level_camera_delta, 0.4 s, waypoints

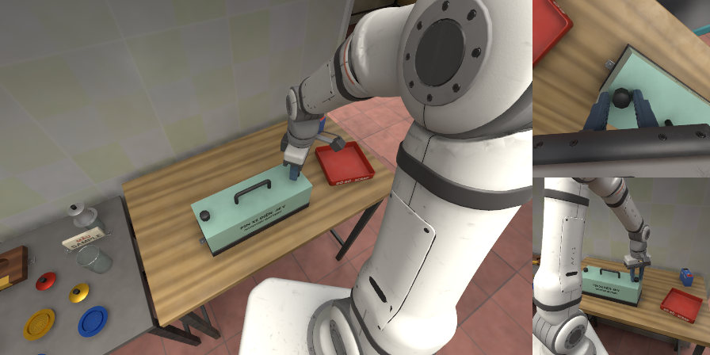R 82 530 429, 0 100 1, -37 1 -93, 31. Base. Head 8 53. Camera 1410, 0 79 61, 100 0 0

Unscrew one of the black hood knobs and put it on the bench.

R500499500500581501469 B500500500 E499500
